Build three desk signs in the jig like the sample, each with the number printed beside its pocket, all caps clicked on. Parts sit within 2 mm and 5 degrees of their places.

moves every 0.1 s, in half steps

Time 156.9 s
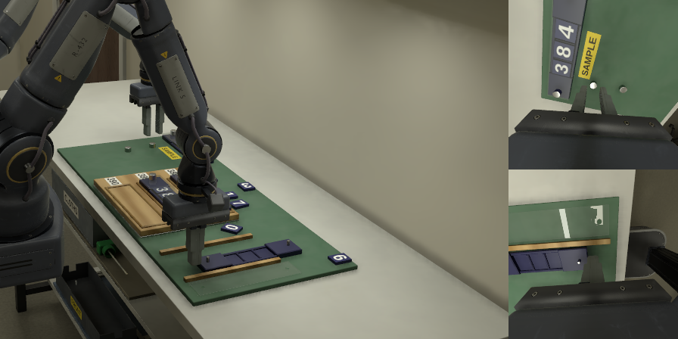C521 R484672579500600500414500449000e453543568 L445668737500600500423500437024e389563708

R530458517500456500540
R552464529500436500540
R568474538500424500540
R577486543500420500529
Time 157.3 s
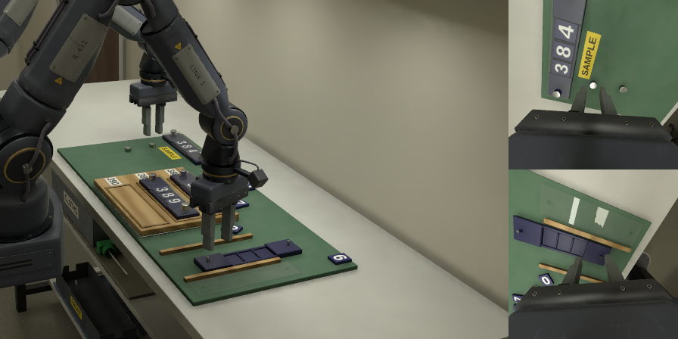C521 R495666586500600500446500416049e453543565 L445668737500600500423500437024e389563708

R580492545500420500500
R582496546500418500500
R579500544500418500500
R572504540500420500500
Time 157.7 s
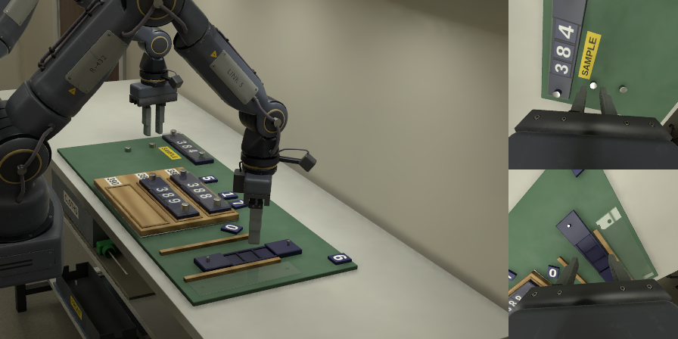C521 R512666595499600499502499400057e463550566 L445668737500600500423500437024e389563708

R563508535501422498500
R547510526501430498500
R531510517501440498500
R516504509500464500500
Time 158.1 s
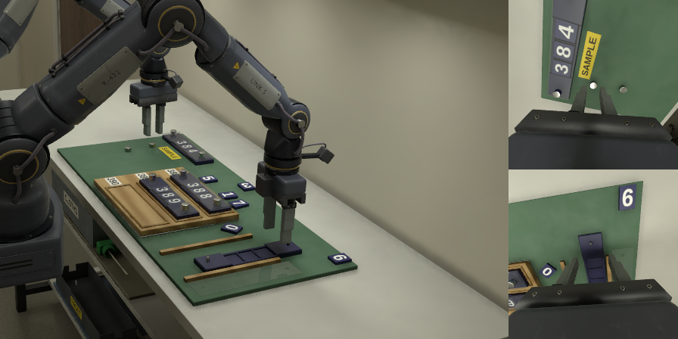C521 R521668600500600500547500412057e471558567 L445668737500600500423500437024e389563708

hold
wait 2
R498500499
hold
R497500501
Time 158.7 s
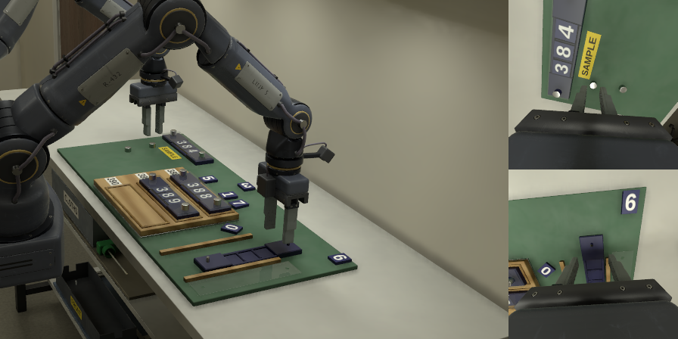C521 R521668600500600499549500413057e471559567 L445668737500600500423500437024e389563708

hold
hold
hold
R497514498
R495528497503498499500
